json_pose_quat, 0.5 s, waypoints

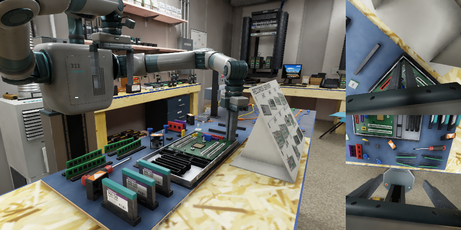R 361 -29 255, 0 0 -100, 0 -100 0, 128. L 688 265 43, 0 0 -100, 81 -59 0, 11. Camera 993 -476 325, -61 75 -24, 78 63 0
{"right": {"position": [0.361, -0.029, 0.255], "rotation": [0.001, 1.000, 0.000, -0.001], "gripper": 0.128}, "left": {"position": [0.688, 0.265, 0.043], "rotation": [0.001, 0.891, 0.454, -0.002], "gripper": 0.011}}

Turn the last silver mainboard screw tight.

{"left": {"position": [0.688, 0.262, 0.044], "rotation": [0.002, 0.484, 0.875, -0.001]}}
